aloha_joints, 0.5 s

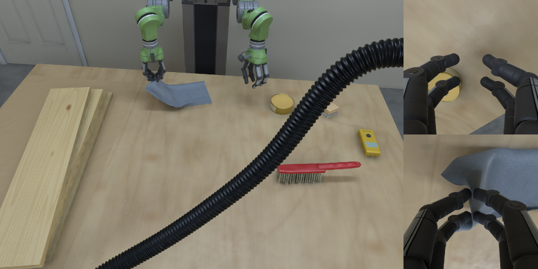R joints -5 33 42 37 121 146 16, 643 -147 984, 1 -1 -100, -34 94 -1, 0, tips 18 -6 147, 18 10 147, -18 9 146, -18 -7 146. L joints 7 18 57 42 50 -135 82, 634 271 986, 17 3 -98, -76 -63 -15, 30, tips 18 23 147, 18 -23 146, -18 -23 146, -18 23 147. Torso joints 715. Camera 1725 173 1784, -69 -8 -72, -11 99 0
[0.130, 0.307, 0.997, 0.730, 0.875, -2.358, 1.436, 0.24, 0.018, 0.023, 0.147, 0.018, -0.023, 0.146, -0.018, -0.023, 0.146, -0.018, 0.023, 0.147, -0.092, 0.582, 0.738, 0.646, 2.106, 2.556, 0.286, 0.00, 0.018, -0.006, 0.147, 0.018, 0.010, 0.147, -0.018, 0.009, 0.146, -0.018, -0.007, 0.146, 0.715]

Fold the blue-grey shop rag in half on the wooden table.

[0.130, 0.308, 0.996, 0.730, 0.874, -2.357, 1.435, 0.24, 0.018, 0.023, 0.147, 0.018, -0.023, 0.146, -0.018, -0.023, 0.146, -0.018, 0.023, 0.147, -0.174, 0.563, 0.912, 0.549, 1.971, 2.717, 0.231, 0.00, 0.018, 0.021, 0.131, 0.018, -0.027, 0.123, -0.018, -0.024, 0.125, -0.018, 0.027, 0.124, 0.715]
